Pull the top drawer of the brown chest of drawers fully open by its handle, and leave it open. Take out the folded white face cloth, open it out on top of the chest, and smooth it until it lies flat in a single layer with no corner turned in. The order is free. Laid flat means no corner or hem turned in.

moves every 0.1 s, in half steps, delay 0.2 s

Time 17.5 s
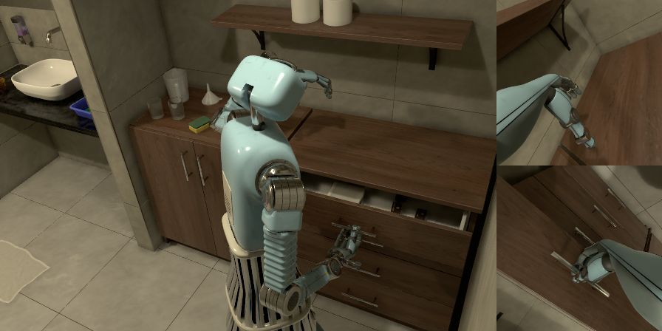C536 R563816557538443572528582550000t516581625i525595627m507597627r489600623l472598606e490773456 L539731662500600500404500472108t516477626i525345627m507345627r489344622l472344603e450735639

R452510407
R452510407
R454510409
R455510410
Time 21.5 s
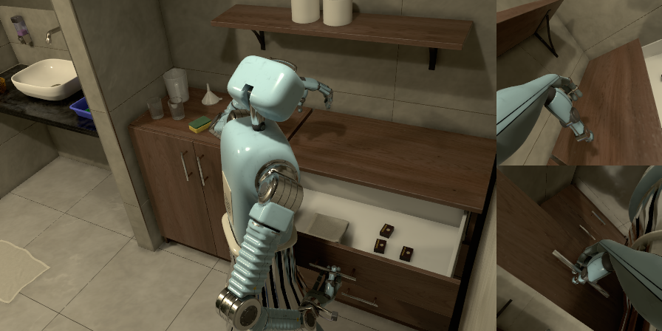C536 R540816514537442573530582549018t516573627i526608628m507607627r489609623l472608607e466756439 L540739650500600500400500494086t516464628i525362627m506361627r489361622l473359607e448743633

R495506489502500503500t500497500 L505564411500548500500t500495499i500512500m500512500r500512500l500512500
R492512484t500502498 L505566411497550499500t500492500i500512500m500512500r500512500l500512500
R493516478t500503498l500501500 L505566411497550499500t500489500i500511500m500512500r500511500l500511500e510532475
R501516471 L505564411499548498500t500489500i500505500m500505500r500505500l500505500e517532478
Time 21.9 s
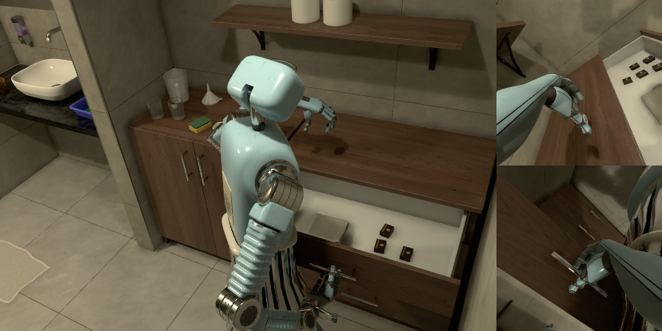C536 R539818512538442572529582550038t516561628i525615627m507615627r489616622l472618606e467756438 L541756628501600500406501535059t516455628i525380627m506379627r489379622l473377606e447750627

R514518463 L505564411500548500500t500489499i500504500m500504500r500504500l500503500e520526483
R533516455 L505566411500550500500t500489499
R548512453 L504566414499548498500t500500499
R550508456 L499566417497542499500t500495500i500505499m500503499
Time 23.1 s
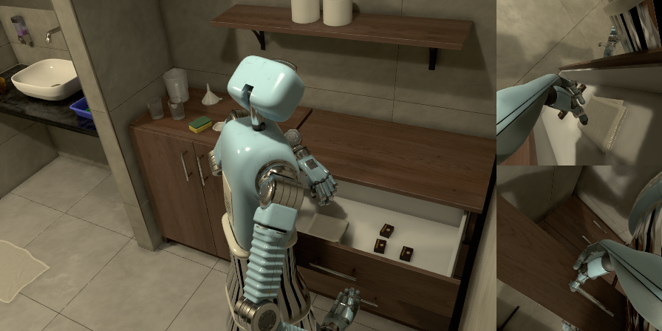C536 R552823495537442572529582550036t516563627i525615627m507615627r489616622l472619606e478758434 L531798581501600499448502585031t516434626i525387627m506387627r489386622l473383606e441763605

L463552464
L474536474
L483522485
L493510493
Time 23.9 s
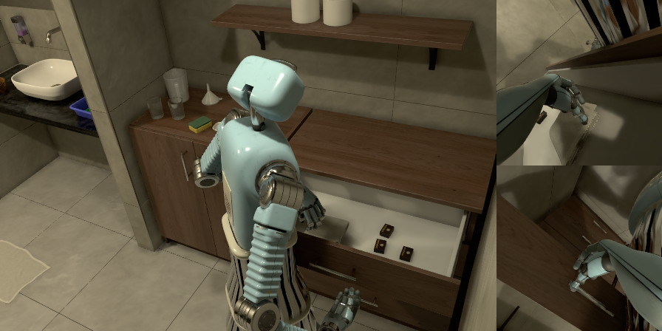C536 R552823495538442572529582550036t516563627i525615627m507615627r489616622l472619606e478758434 L521813571501600499448502585032t516435627i525387627m506387627r489386622l473383606e432762595

L501510490
L501520487
L501526487
L500530493
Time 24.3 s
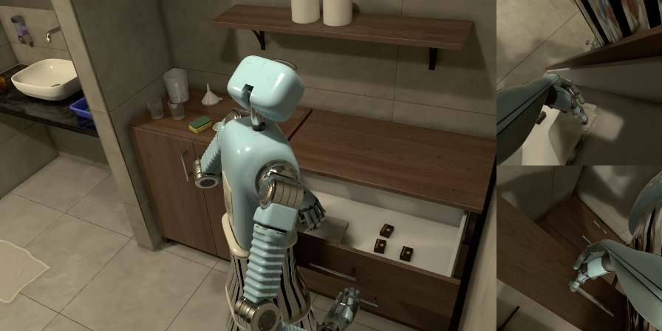C536 R552823495538442572529582550036t516563627i525615627m507615627r489616622l472619606e478758434 L521815569501600498448502585032t516435627i525387627m506387627r489386622l473383606e432762594

L500528496e506508487
L500522500
L500514500
L505506497
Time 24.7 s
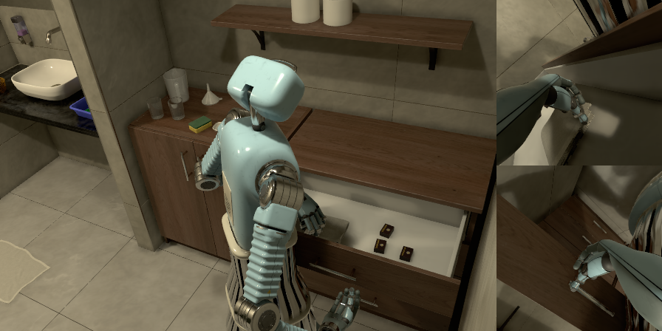C536 R552823495538442572529582550036t516563627i525615627m507615627r489616622l472619606e478758434 L521821568501600498448502585032t516435627i525387627m506387627r489386622l473383606e433764592

L510502496
L511500495
L511500495
L508500497
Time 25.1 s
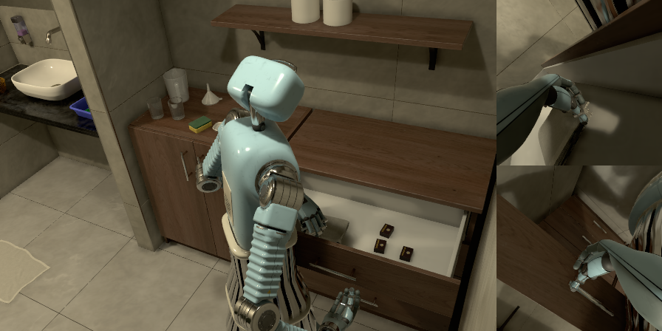C536 R552823495538442572529582550036t516563627i525615627m507615627r489616622l472619606e478758434 L523822567501600499448502585032t516435627i525387627m506387627r489386622l473383606e435765592

Lm500500501
hold
Lt500497501i500505500m500505500r500505500l500505500
Lt500495501
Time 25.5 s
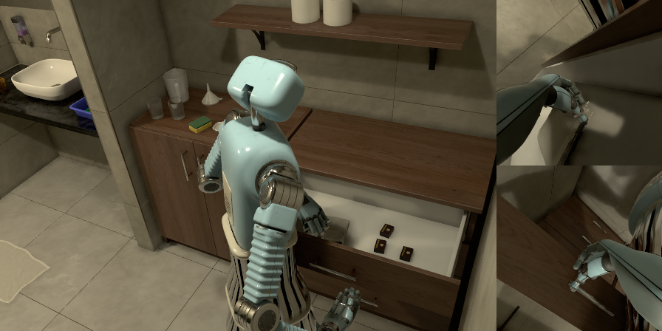C536 R552823495538442572529582550036t516563627i525615627m507615627r489616622l472619606e478758434 L524822567501600499448502585032t516435627i525387627m506387628r489386622l473383606e436765592

Lt500496502i500505501m500505500r500505500l500505500
Lt500494499i500505500m500505500r500505500l500505500
Li500505500m500505500r500505500l500505500
Lt500491498i500505500m500505500r500505500l500505500
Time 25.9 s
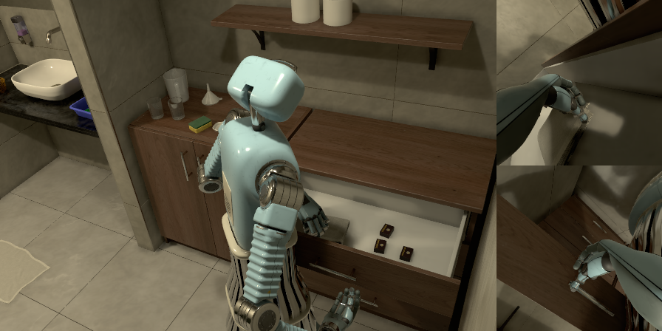C536 R552823495538442572529582550036t516563627i525615627m507615627r489616622l472619606e478758434 L524822567501600499448502585021t517429628i525392627m506392627r489392622l473389606e436765592

Lt500499499i500505500m500505500r500505500l500505500
Li500505500m500505500r500505500l500505500
Lt500498499i500505500m500505500r500505500l500505500
Lt500501500i500505500m500505500r500505500l500505500
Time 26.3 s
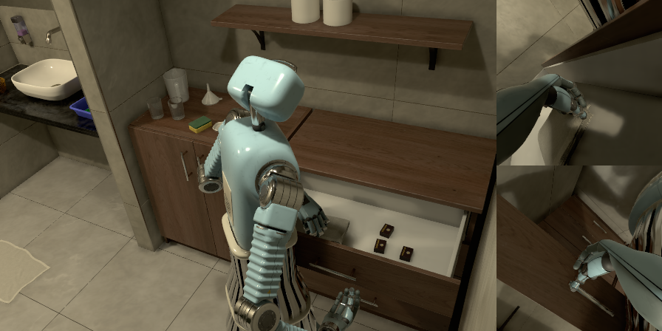C536 R552823495538442572529582550036t516563627i525615627m507615627r489616622l472619606e478758434 L524822567501600499448502585008t517423627i525399627m506398627r489398622l473395606e436765592

Lt500496500i500505500m500505500r500505500l500505500
Lt500496500i500505500m500505500r500505500l500505500
Li500505500m500505500r500505500l500505500
Lt500498500i500505500m500505500r500504500l500505500
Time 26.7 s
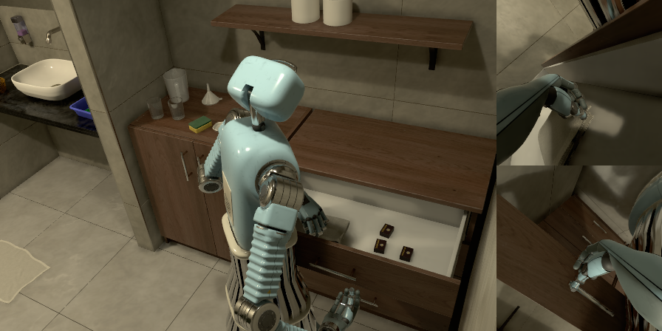C536 R552823495538442572529582550036t516563627i525615627m507615627r489616622l472619606e478758434 L524822567501600499448502585002t516423627i525405627m506403627r489405622l473402606e436765592

Lt500497500m500506500r500503500
Lt500493498i499503499m500502499
Lt501485495i498507498m500504498
Lt502479492i497510496m499506497
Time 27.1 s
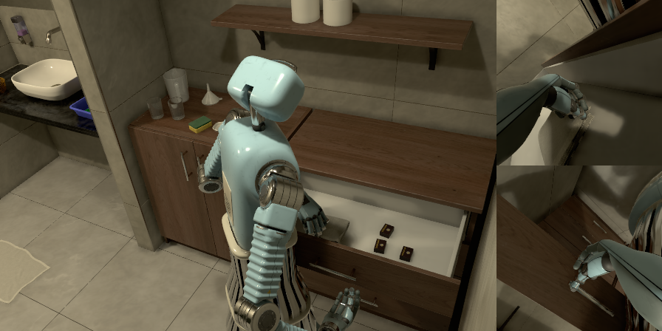C536 R552823495538442572529582550036t516563627i525615627m507615627r489616622l472619606e478758434 L524822567501600499448502585000t516424627i526409628m507407628r489410622l473407606e436765592

Lt502478491i497512495m499508497
L502492499
L503484498t502481491m499512496
L505472497i496508497
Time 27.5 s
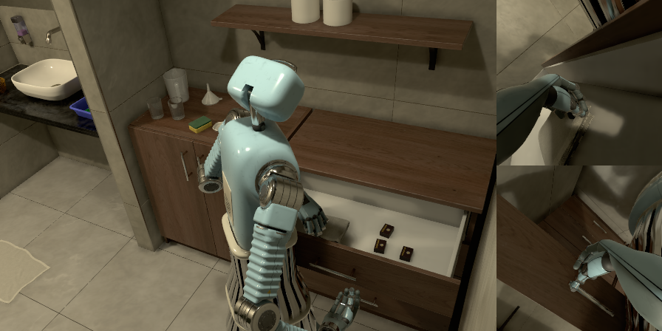C536 R552823495538442572529582550036t516563627i525615627m507615627r489616622l472619606e478758434 L524822567501600499448502585000t516416625i526413626m507404628r489410622l473407606e435765592

L507460496
L507456496
L507458496i497510496
L506468498e504502502
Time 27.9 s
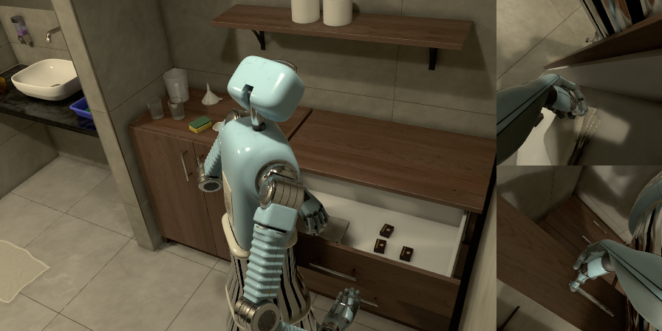C536 R552823495537442572529581550036t516563627i525615627m507615627r489616622l472619606e478758434 L525815566501600499448502585000t515415624i524411627m506404628r489410622l473407606e436764593

L502478499
L502490499
hold
L500500500
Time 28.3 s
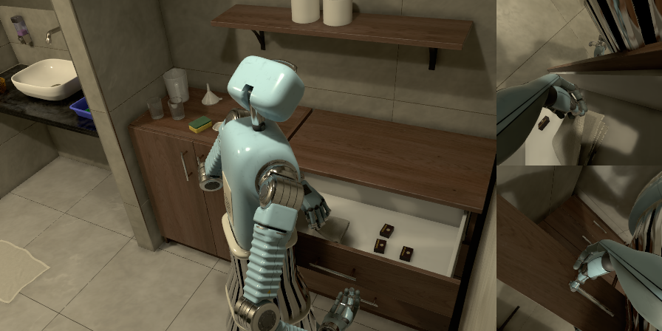C536 R552823495538442572529581550036t516563627i525615627m507615627r489616622l472619606e478758434 L526808566501600499448502585000t515415625i524411627m506404628r489410622l473407606e436765594

hold
hold
L508494505
L516484511
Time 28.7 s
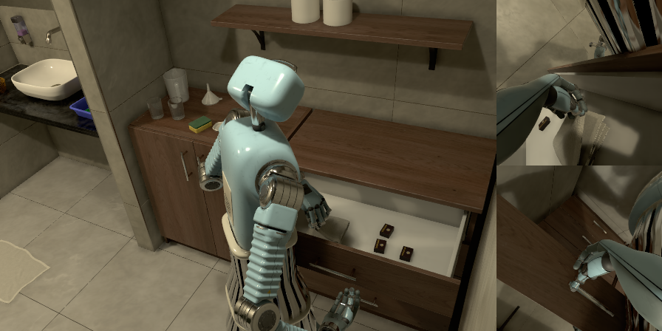C536 R552823495538442572529581550036t516563627i525615627m507615627r489616622l472619606e478758434 L526808566501600499448502585000t515415625i524411628m506404628r489410622l473407606e436765594

L529468519500498500500
L542456525
L554446532500496500500
L559440536500494500500e567512538
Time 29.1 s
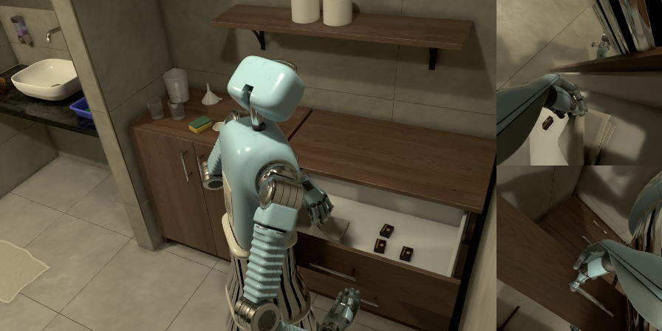C536 R552823495537442572529581550036t516563627i525615627m507615627r489616622l472619606e478758434 L532802569501600499447502585000t515415625i524411628m506404628r489410622l473407606e443766599

L561438537e572508539
L561438537502496499500e576502544
L561438537503494501500e576496544
L560436535500494500500e576492541
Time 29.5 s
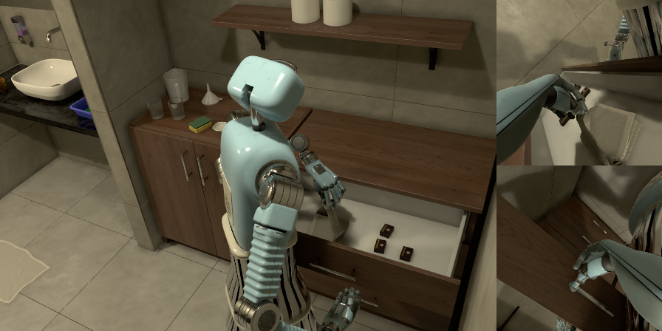C536 R552823495538442572529582550036t516563627i525615627m507615627r489616622l472619606e478758434 L544790576501600499445502583000t515415625i524411628m506404628r489410622l473407606e458768609

L557432530499494498500e571488537
L553428520499492498500e568486532
L549422514498490497500e568482528
L546418509495490496500e566480525
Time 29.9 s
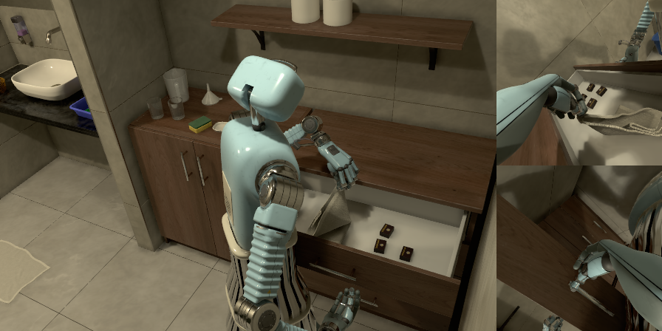C536 R552823495538442572529582550036t516563627i525615627m507615627r489616622l472619606e478758434 L557775584501600499441501580000t515415625i524411627m506404628r489410622l473407606e475765617

L546416506495488496500e567478524
L545416504497488495500e569474522
L545414504497488495500e568470521
L544414505495488496500
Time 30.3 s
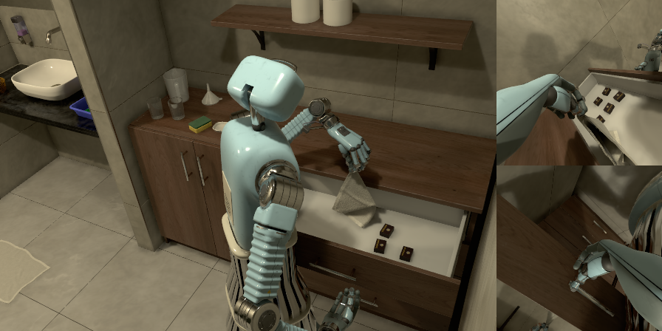C536 R552823495538442572529581550036t516563627i525615627m507615627r489616622l472619606e478758434 L568757585503600496434505575000t515415624i524411627m506404628r489410622l473407606e490760623

R500500500 L541416509494488494500
L539416516493488493500m500513496
L536416520494488490500
L534418523492488488500e543466511
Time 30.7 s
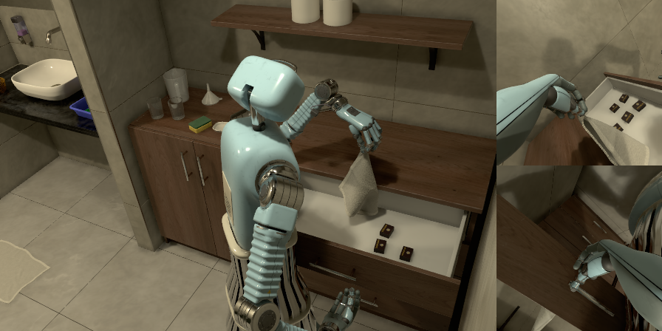C536 R552823495538442572529581550036t516563627i525615627m507615627r489616622l472619606e478758434 L579736587508599492427511568000t515415624i524411627m506404628r489410622l473407606e504751627

L533416526491486489500e540466507
L532418527491486489500e537462510
L529418531491486487500e531464511
L524420534490486485500e523468509
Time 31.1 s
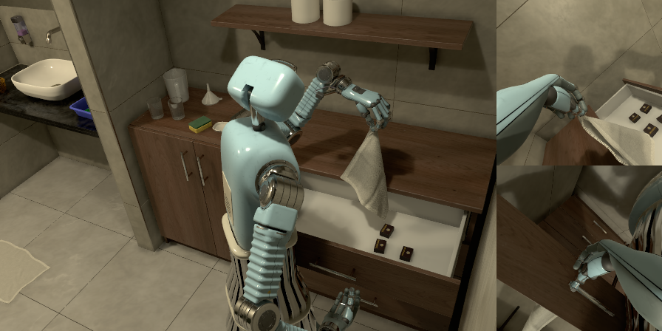C536 R552823495538442572529582550036t516563627i525615627m507615627r489616622l472619606e478758434 L586719592516598488423520560000t515415625i524411627m506404629r489410622l473407606e513743630

L516424544489486483500e513474509
L512430552490486480500
L507438552489486479500
L503446546490488480500
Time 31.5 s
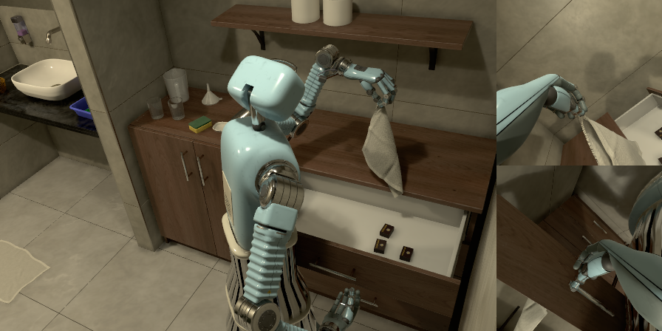C536 R552823495538442572529582550036t516563627i525615627m507615627r489616622l472619606e478758434 L592700602531593482420536548000t515415624i524411627m506404629r489410622l473407606e517736632

L502462532493492485500
L501476521495496492500
L501490509498498497500
L499498503
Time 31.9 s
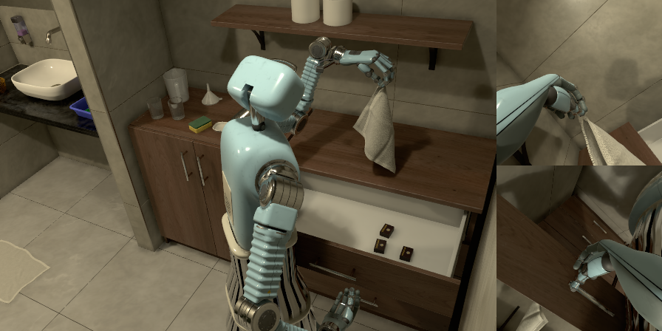C536 R552823495537442572529581550036t516563627i525615627m507615627r489616622l472619606e478758434 L593690610542588478422547541000t515415624i524411627m506404629r489410622l473407606e517735633

hold
hold
hold
hold
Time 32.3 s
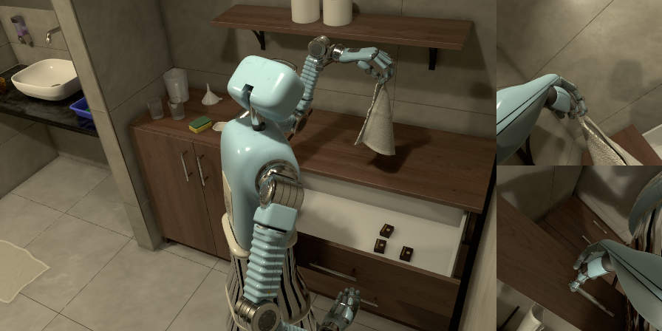C536 R552823495538442572529582550036t516563627i525615627m507615627r489616622l472619606e478758434 L593690610542588478422547540000t515415624i524411627m506404629r489410622l473407606e517735633

hold
hold
hold
hold
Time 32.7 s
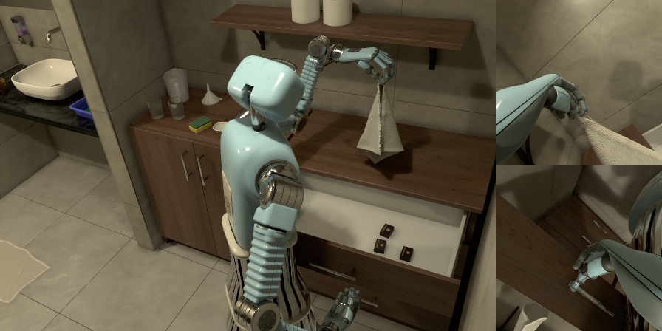C536 R552823495538442572529582550036t516563627i525615627m507615627r489616622l472619606e478758434 L593690610542588478422547540000t515415624i524411627m506404629r489410622l473407606e517735633

hold
hold
hold
hold
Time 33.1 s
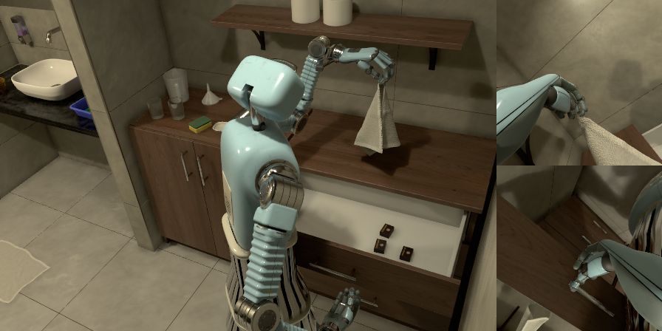C536 R552823495538442572529582550036t516563627i525615627m507615627r489616622l472619606e478758434 L593690610542588478422547540000t515415624i524411627m506404629r489410622l473407606e517735633

hold
hold
hold
hold
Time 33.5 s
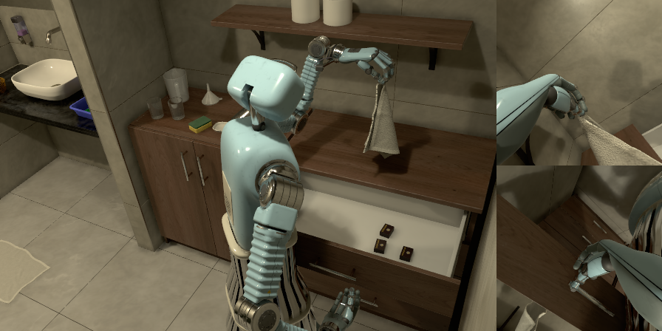C536 R552823495538442572529582550036t516563627i525615627m507615627r489616622l472619606e478758434 L593690610542588478422547540000t515415624i524411627m506404629r489410622l473407606e517735633

hold
hold
hold
hold
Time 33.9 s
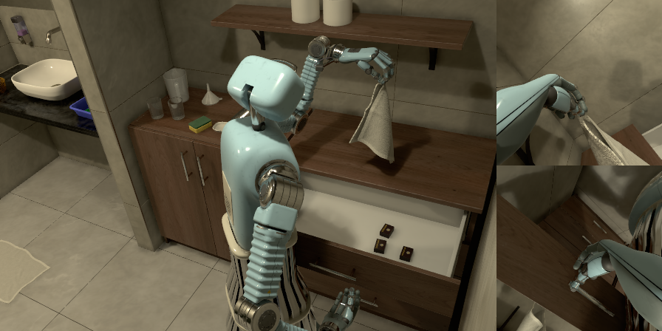C536 R552823495538442572529582550036t516563627i525615627m507615627r489616622l472619606e478758434 L593690610542588478422547540000t515415624i524411627m506404629r489410622l473407606e517735633

hold
hold
hold
hold
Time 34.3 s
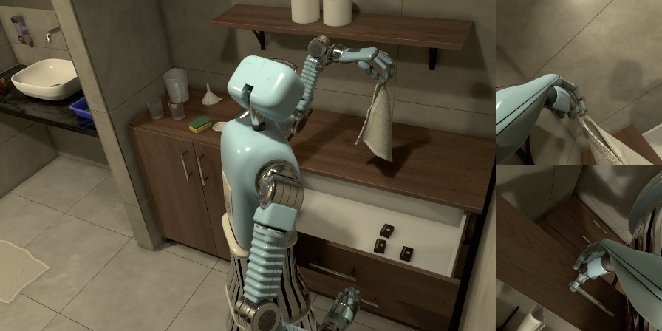C536 R552823495538442572529582550036t516563627i525615627m507615627r489616622l472619606e478758434 L593690610542588478422547540000t515415624i524411627m506404629r489410622l473407606e517735633

hold
hold
hold
hold
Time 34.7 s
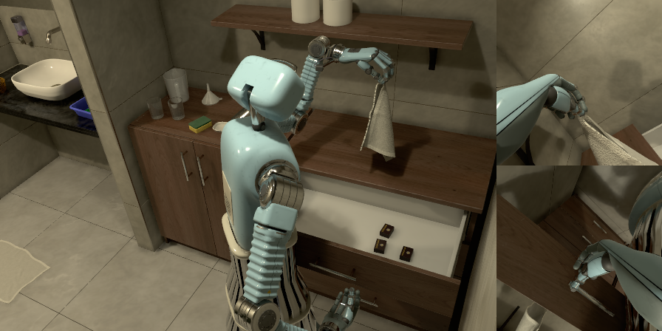C536 R552823495538442572529582550036t516563627i525615627m507615627r489616622l472619606e478758434 L593690610542588478422547540000t515415624i524411627m506404629r489410622l473407606e517735633

hold
hold
hold
hold
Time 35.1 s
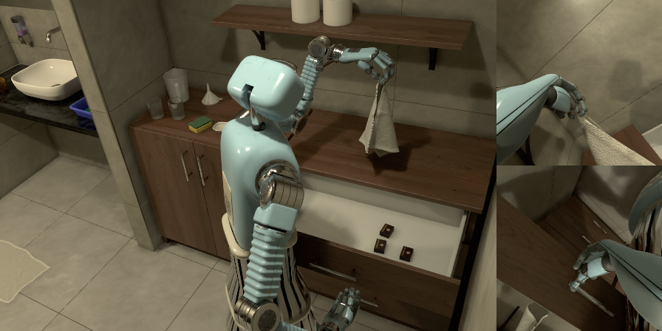C536 R552823495538442572529582550036t516563627i525615627m507615627r489616622l472619606e478758434 L593690610542588478422547540000t515415624i524411627m506404629r489410622l473407606e517735633

hold
hold
hold
hold
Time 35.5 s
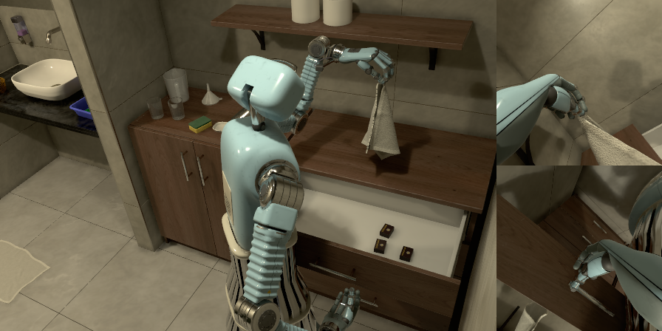C536 R552823495538442572529582550036t516563627i525615627m507615627r489616622l472619606e478758434 L593690610542588478422547540000t515415624i524411627m506404629r489410622l473407606e517735633

hold
hold
hold
hold
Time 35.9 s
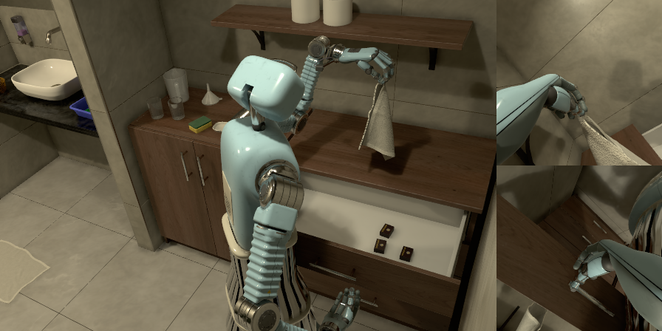C536 R552823495538442572529582550036t516563627i525615627m507615627r489616622l472619606e478758434 L593690610542588478422547540000t515415624i524411627m506404629r489410622l473407606e517735633

hold
hold
hold
hold
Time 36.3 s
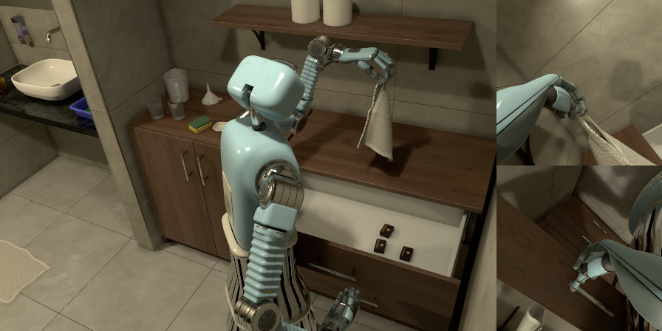C536 R552823495538442572529582550036t516563627i525615627m507615627r489616622l472619606e478758434 L593690610542588478422547540000t515415624i524411627m506404629r489410622l473407606e517735633

hold
hold
hold
hold
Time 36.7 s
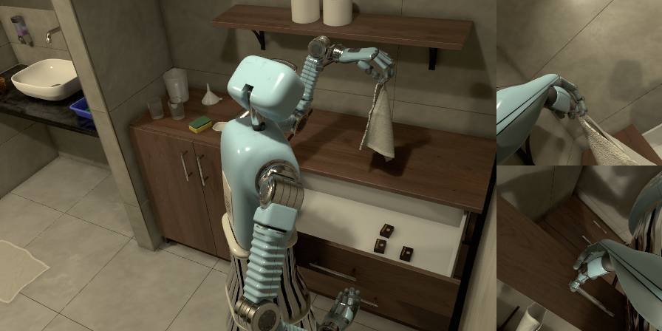C536 R552823495538442572529582550036t516563627i525615627m507615627r489616622l472619606e478758434 L593690610542588478422547540000t515415624i524411627m506404629r489410622l473407606e517735633

hold
hold
hold
hold
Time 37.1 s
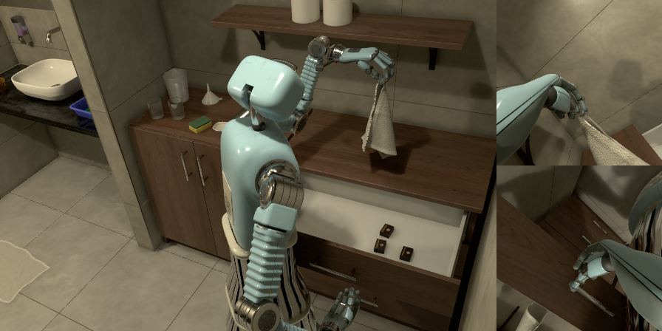C536 R552823495538442572529582550036t516563627i525615627m507615627r489616622l472619606e478758434 L593690610542588478422547540000t515415624i524411627m506404629r489410622l473407606e517735633

hold
hold
hold
hold
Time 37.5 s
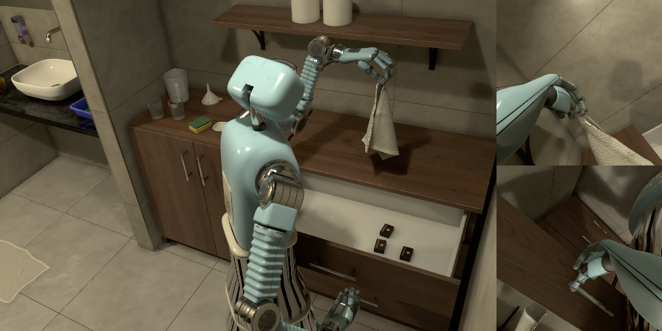C536 R552823495538442572529582550036t516563627i525615627m507615627r489616622l472619606e478758434 L593690610542588478422547540000t515415624i524411627m506404629r489410622l473407606e517735633

hold
hold
hold
hold
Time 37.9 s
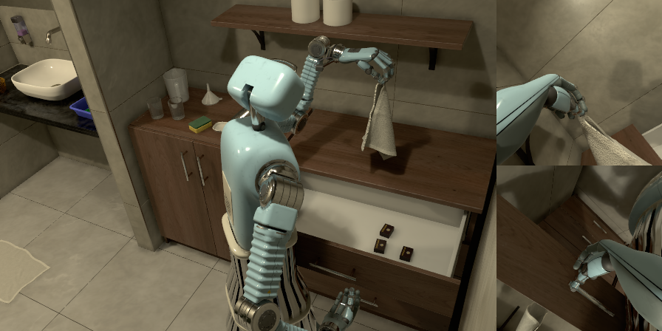C536 R552823495538442572529582550036t516563627i525615627m507615627r489616622l472619606e478758434 L593690610542588478422547540000t515415624i524411627m506404629r489410622l473407606e517735633

hold
hold
hold
hold
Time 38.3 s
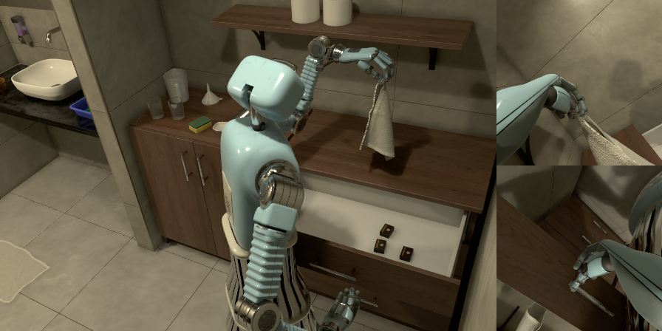C536 R552823495538442572529582550036t516563627i525615627m507615627r489616622l472619606e478758434 L593690610542588478422547540000t515415624i524411627m506404629r489410622l473407606e517735633

hold
hold
hold
hold
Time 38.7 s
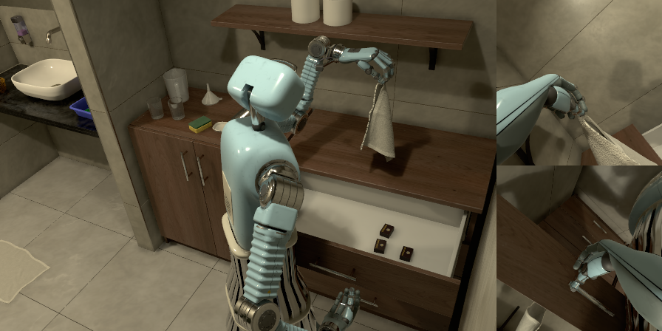C536 R552823495538442572529582550036t516563627i525615627m507615627r489616622l472619606e478758434 L593690610542588478422547540000t515415624i524411627m506404629r489410622l473407606e517735633

hold
hold
hold
hold
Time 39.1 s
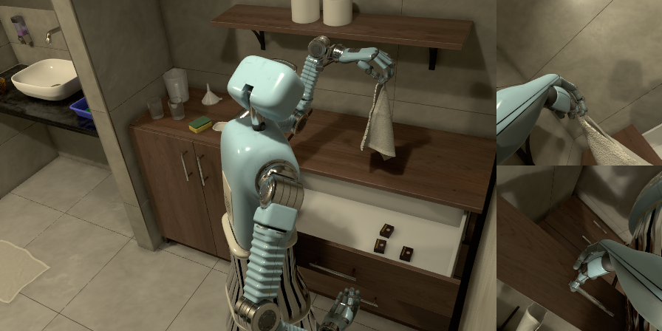C536 R552823495538442572529582550036t516563627i525615627m507615627r489616622l472619606e478758434 L593690610542588478422547540000t515415624i524411627m506404629r489410622l473407606e517735633

hold
hold
hold
hold
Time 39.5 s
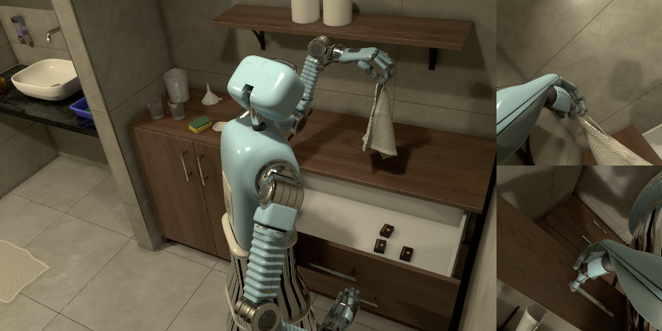C536 R552823495538442572529582550036t516563627i525615627m507615627r489616622l472619606e478758434 L593690610542588478422547540000t515415624i524411627m506404629r489410622l473407606e517735633

hold
hold
hold
hold
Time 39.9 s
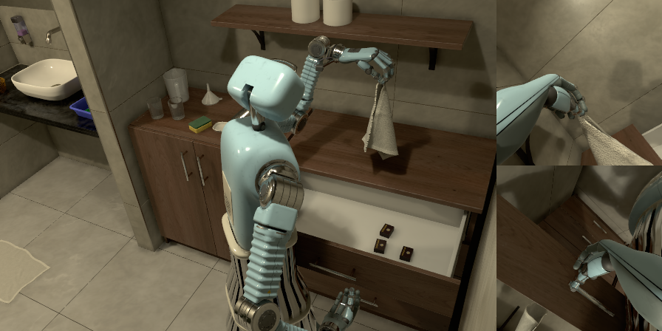C536 R552823495538442572529582550036t516563627i525615627m507615627r489616622l472619606e478758434 L593690610542588478422547540000t515415624i524411627m506404629r489410622l473407606e517735633

hold
hold
hold
hold
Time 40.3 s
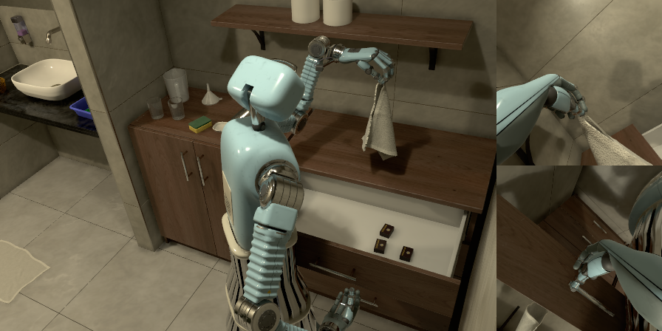C536 R552823495538442572529582550036t516563627i525615627m507615627r489616622l472619606e478758434 L593690610542588478422547540000t515415624i524411627m506404629r489410622l473407606e517735633

hold
hold
hold
hold
